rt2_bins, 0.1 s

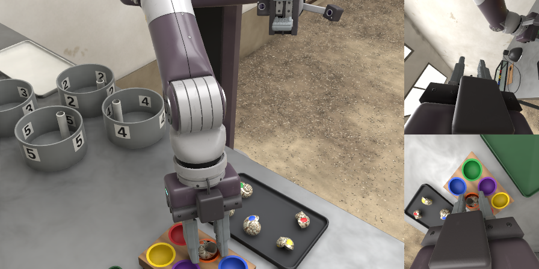R 694 -112 37, 24 4 -97, 13 -99 -1, 32. L 461 40 286, 89 -34 30, 31 -3 -95, 33. Camera 1082 -180 571, -76 12 -63, 15 99 0

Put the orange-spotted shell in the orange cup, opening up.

0 128 128 128 128 128 128 180 128 128 128 128 128 128 166
